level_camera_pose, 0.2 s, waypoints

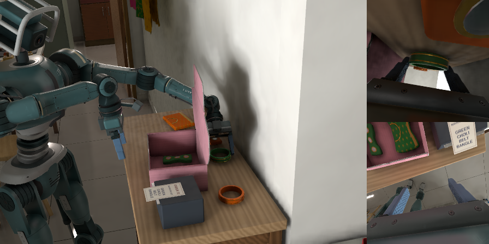R -222 620 1168, 13 99 1, 10 -1 -99, 91. L 95 778 1389, 9 59 -80, 99 -1 10, 80. Base. Camera 801, -2 42 91, 100 5 0
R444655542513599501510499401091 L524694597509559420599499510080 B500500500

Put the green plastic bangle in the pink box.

R445655542 L522690605508560420600499510070
